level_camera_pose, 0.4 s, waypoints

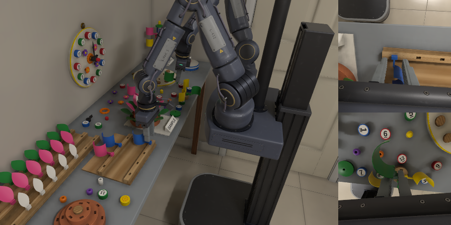R 66 561 1225, -10 99 9, 6 -8 99, 13. L -51 617 818, 6 100 -3, -35 0 -94, 29. Base. Camera 680, 2 53 85, 100 -4 0
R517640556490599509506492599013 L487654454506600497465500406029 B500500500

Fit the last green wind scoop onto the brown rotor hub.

R521646562498600502529499596000
